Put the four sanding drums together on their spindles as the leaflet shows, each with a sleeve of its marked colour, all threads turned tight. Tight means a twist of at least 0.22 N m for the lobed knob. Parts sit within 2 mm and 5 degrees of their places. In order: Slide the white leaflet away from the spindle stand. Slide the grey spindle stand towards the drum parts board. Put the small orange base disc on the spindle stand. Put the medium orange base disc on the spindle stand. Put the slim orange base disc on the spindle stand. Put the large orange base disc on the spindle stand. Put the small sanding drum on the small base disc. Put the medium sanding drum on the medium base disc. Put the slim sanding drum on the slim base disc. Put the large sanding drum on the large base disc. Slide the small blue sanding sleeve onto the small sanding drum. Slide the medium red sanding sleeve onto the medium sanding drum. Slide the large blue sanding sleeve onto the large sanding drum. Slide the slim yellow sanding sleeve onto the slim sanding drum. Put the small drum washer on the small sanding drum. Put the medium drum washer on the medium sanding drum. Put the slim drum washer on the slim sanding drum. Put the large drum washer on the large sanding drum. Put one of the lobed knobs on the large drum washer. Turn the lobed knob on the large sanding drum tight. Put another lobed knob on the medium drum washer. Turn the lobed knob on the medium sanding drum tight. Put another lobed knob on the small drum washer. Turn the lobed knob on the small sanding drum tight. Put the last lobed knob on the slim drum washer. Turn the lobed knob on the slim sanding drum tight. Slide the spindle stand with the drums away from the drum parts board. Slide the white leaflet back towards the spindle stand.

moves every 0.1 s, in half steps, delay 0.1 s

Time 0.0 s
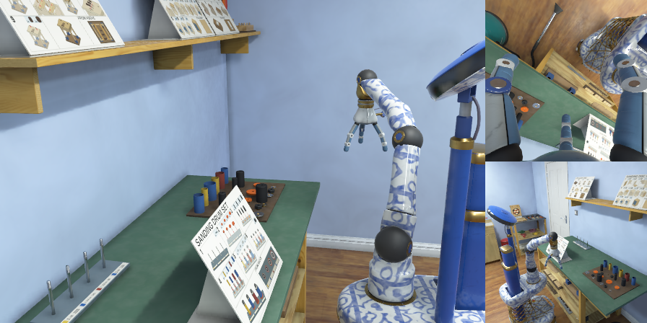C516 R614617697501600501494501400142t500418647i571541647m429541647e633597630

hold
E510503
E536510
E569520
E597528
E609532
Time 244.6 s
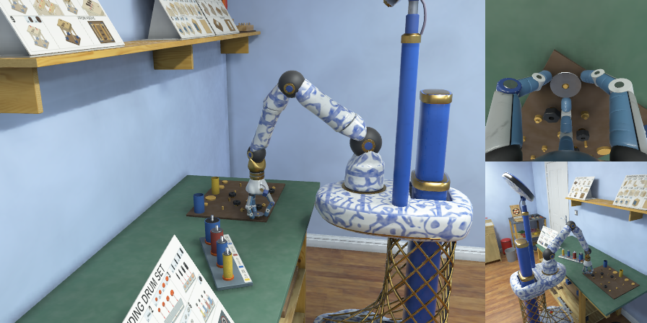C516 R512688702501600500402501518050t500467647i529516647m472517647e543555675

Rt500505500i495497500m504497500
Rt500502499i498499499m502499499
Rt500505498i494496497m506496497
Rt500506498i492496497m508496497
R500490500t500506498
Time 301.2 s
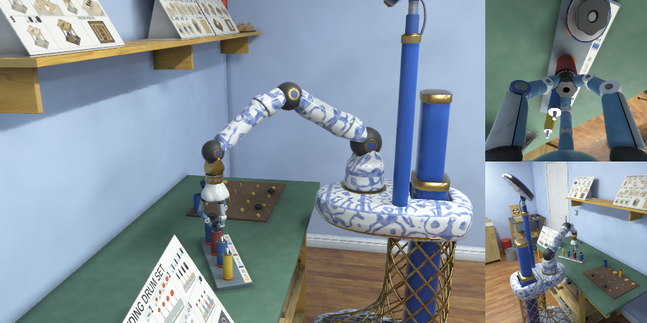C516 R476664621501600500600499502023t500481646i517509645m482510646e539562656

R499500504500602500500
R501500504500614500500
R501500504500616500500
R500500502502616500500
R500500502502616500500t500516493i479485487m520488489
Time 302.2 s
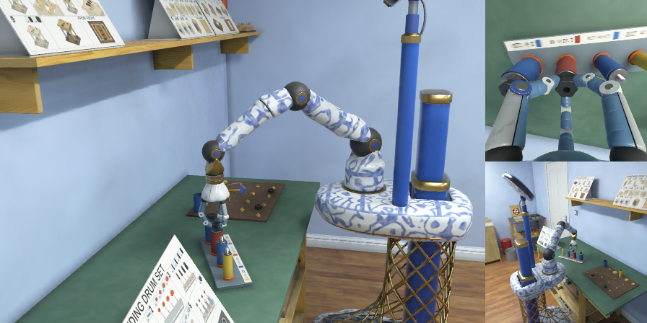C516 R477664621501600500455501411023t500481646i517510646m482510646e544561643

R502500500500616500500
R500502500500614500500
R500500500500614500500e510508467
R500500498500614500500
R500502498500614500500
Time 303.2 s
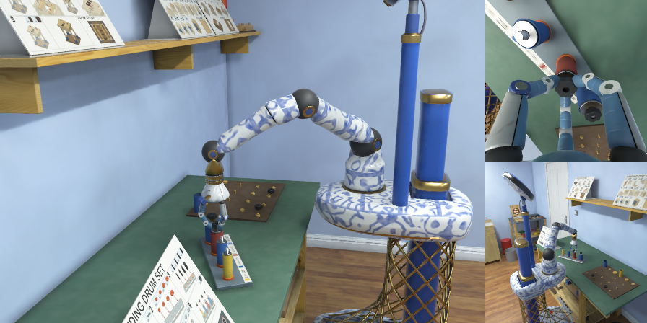C516 R476664621501600500448500585023t500481646i517509645m482509646e549565629

R498502500500614500500
R498502500500614502500
R496500501500610502500
R496500501500592500500
R496502501500566500500
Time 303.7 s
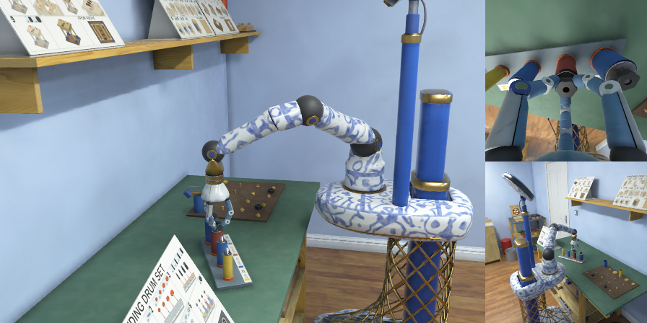C516 R476664621500600501538499593023t500481646i517509645m482510646e551569622

R498500500500536500500
R498500500
hold
hold
R500500500500500500500
hold
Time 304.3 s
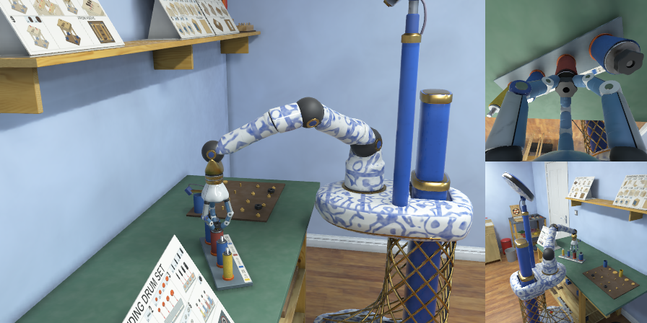C516 R476664621501600501565499576023t500481646i517510645m482510646e551570620

hold
hold
R498500500500498500500t500509496i488492494m511493495
Rt500502499i498499499m502499499
R496500501500498502500t500499500i501500500m499500500
Rt500498500i501500500m499501500
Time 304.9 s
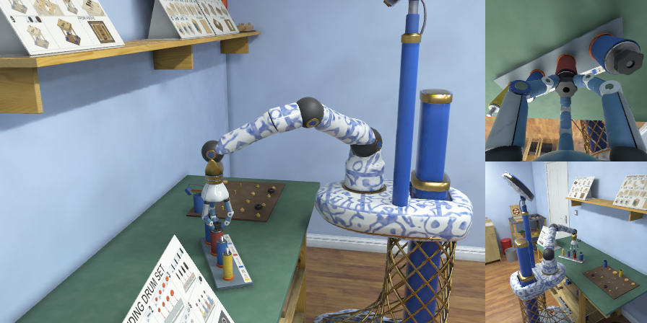C516 R476664621501600500565499576025t500480646i517510646m481510646e551570620

R498502500500498500500t500498500i502500500m499500500
R500502500500494500500t500497500i502501500m499500500
R500500500500476500500t500494500i505503500m496502499
R500498500500452500500m496503499
R500500502500420500500i504502501m497503500
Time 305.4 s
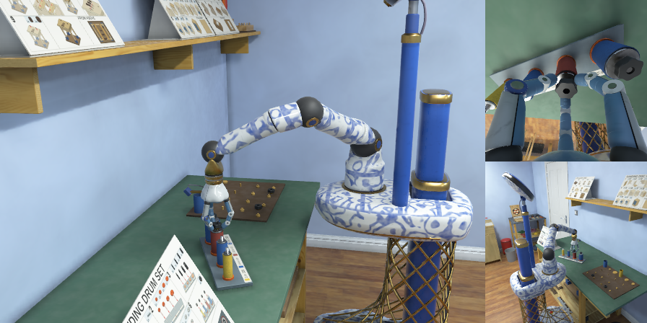C516 R476664621500600501558499581032t500476646i520512646m478512646e551570621

R502500501500396500500t500498501
R502498501500386500500
R502498501500382500500i501501500
R500498500500382500500e493488520
R502498500500382500500
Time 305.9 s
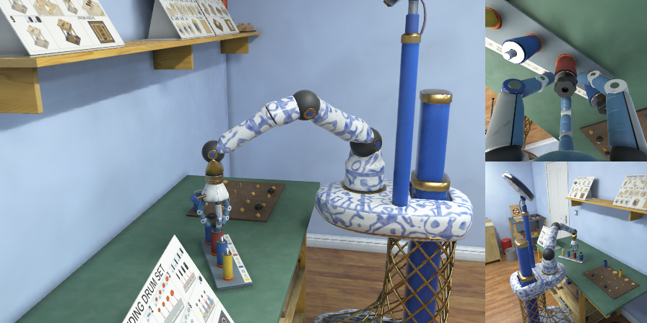C516 R476664621500600500460500592041t500472647i524514647m475514646e549565627

R502498500500382500500
R500498502500382500500
R500500502500382500500
R500500500500384500500
R502498500500384500500
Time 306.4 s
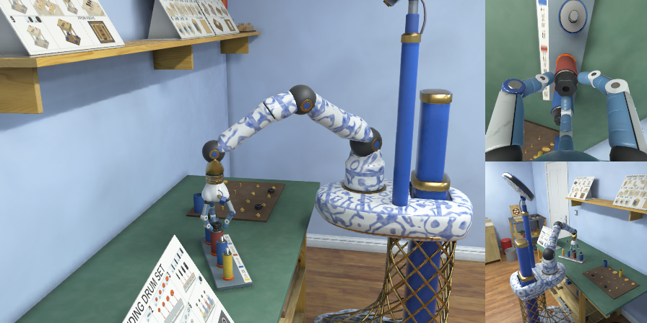C516 R476664621500600500400500507041t500472647i525514647m475514646e547562634

R502498500500382500500
R500500502500382500500
R498500500502382500500e489502523
R500500500502382500500
R500500500500382500500
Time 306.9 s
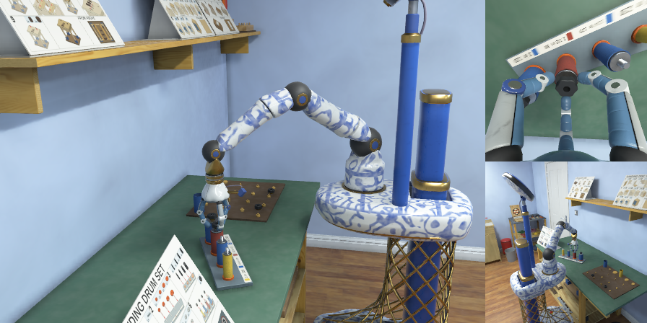C516 R477664621501600501448501415041t500472647i525514647m475514646e544561641

R500498500500382500500
R500498500500384500500
R500500500500384500500
R500500500500382500500e489504523
R500500500500382500500
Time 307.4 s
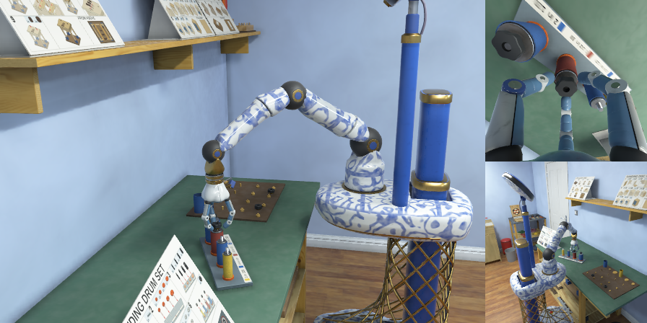C516 R477664621501600500551500414041t500472647i525514647m475514646e541561649

R502498500500386500500t500504500i498498500m502499500
R500498502500406500500t500506500i496497500m507496500
R500500502500432500500t500506500i496498500m506497500
R500502500500464500500t500506500i495498500
R500500500500494500500i495498500m504498500
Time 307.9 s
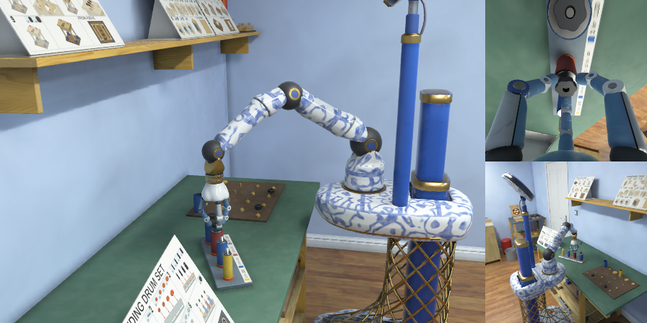C516 R477664621501600501598499481031t500478647i521512647m480512647e539562655

R500500500500524500500t500502499i499499499m501499499
R502500500500550500500t500507496i492495496m509494496
R502500500500580500500t500511494i488493493m513491493
R500500502500606500500t500512494i486493493m514491493
R500498500500616500500t500514494i484492492m516489491e512494466
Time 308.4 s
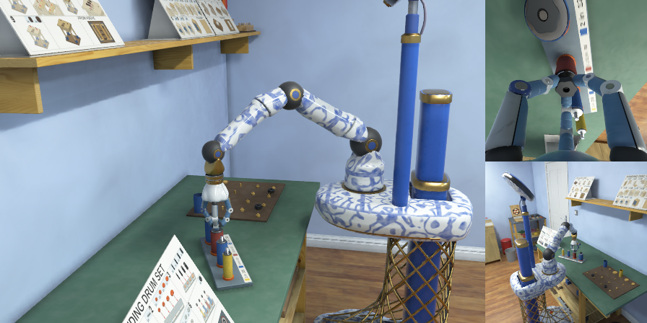C516 R477664621501600500581499441024t500480646i518510645m482511646e540562653

R500498500500618500500t500517492i480490489m520487488
R500498500500618500500t500519490i478488486m523485485
R500498500500618500500i478488487
R500498500500618500500t500518491m522485486
R500498500500618500500
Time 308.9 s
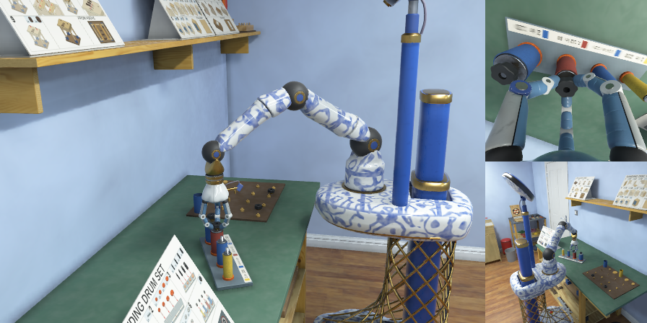C516 R477665621501600500485501401023t500481646i517510645m483511646e543561646

R500498500500618500500
R500498500500618500500
R500498500500618500500i479489488m521485487e512506466
R500498500500618500500
R500498500500618500500
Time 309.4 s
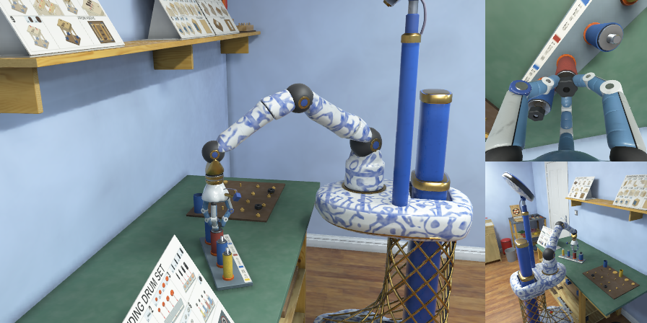C516 R477665621501600500405501467023t500481646i517509645m483510646e545561638

R500498502500618500500
R500498502500618500500
R500498502500618502500i479490488m520486487
R500498502500618502500
R500498502500618500500e511514469
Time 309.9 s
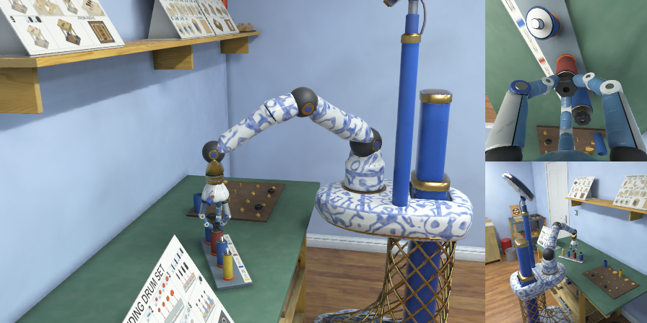C516 R477665621501600500421500561023t500481646i517509645m483510646e548563631

R500498502500618500500t500517491i480491489
R500498502500618500500
R500498502500618500500
R500498502500614500500
R500498502500594500500
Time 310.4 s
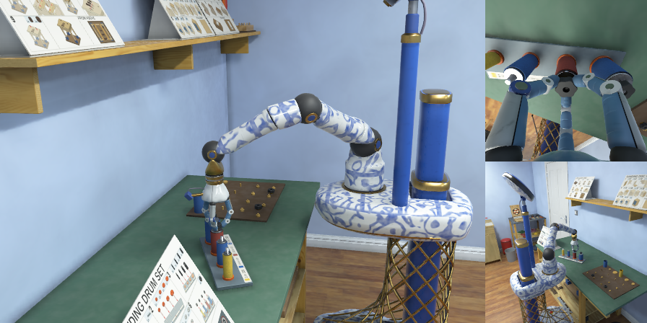C516 R476665621501600500527500596023t500481646i517510645m483510646e550567623

R500498502502568500500
R500498502502536500500
R500498502500512500500
hold
hold
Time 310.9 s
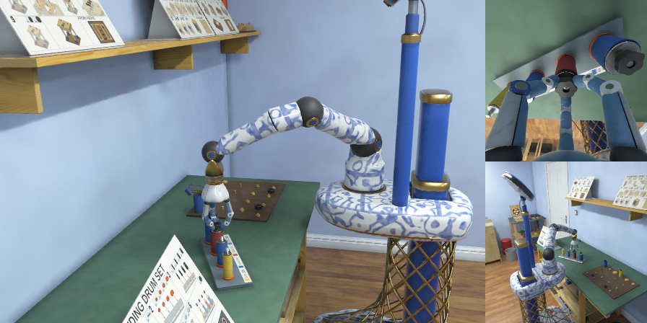C516 R476665621501600501565499576023t500481646i517510645m483510646e551570621

Rt500510496i489495495m511492494
Rt500499500i499500500m501500500
Ri501500500m499500500
R502498500500498500500t500499500i501501500m499501500
Rt500499500i502501500m499501500
R500500500500494500500t500498500i502502500m499501500
R500500502500476500500t500494500i505503500m496503500e501502498
R500500500500452500500
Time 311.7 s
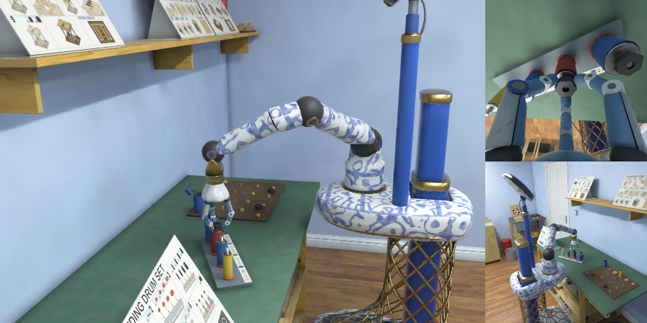C516 R476664621501600501563499578030t500477647i520511646m480511646e551569621

R502500500500420500500i504502501m496502500
R500498500500396500500
R500498502500384500500
R500498500500382500500
R500500500500382500500
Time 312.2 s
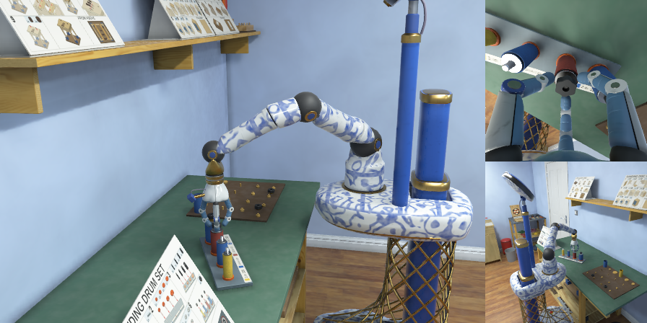C516 R477664621501600501481499598040t500472647i524514647m475514646e550567625

R500498500500382500500
R500498500500382500500
R500498500500382500500e492490525
R500500500500384500500
R500500500500384498500
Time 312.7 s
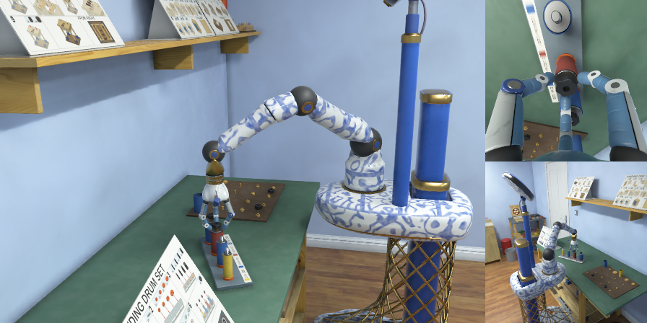C516 R477664621500600501408500539041t500472647i524514647m475514646e548563632

R500500502500382498500
R500500502500382500500
R500498500500382500500
R500498500500382500500e490498525
R500500500500382500500
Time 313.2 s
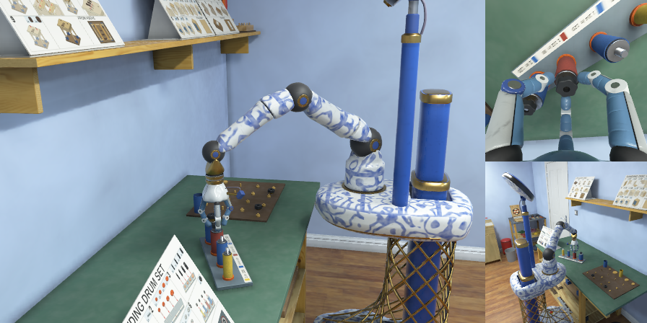C516 R477664621501600501431501428041t500472647i524514647m475514646e545561640

R500500500500382500500
R500498500500382498500
R500500500500384498500
R500500500500384500500
R500498500500382500500e493500522
